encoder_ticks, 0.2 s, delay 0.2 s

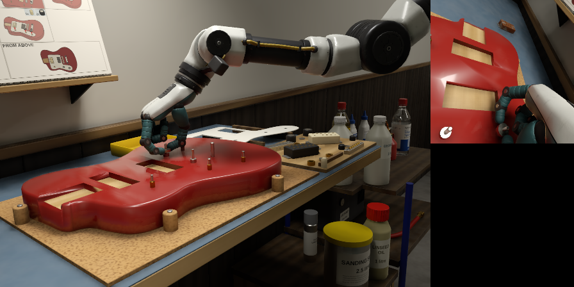R joints 45 7 53 12 -62 -11, 668 -287 53, 0 0 -100, 100 10 0, 1, tips 7 35 106, 28 58 108, 6 44 70, -10 41 63, -21 40 56. Torso joints 442. Base. Camera 736 478 258, -21 -95 -24, -97 22 -4
2561,2129,2650,2180,1348,1922,1,7,35,106,28,58,108,6,44,70,-10,41,63,-21,40,56,442,0,0,2048

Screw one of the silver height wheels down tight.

2562,2128,2648,2180,1349,1922,0,14,41,105,24,52,106,6,44,69,-10,41,63,-21,40,56,442,0,0,2048
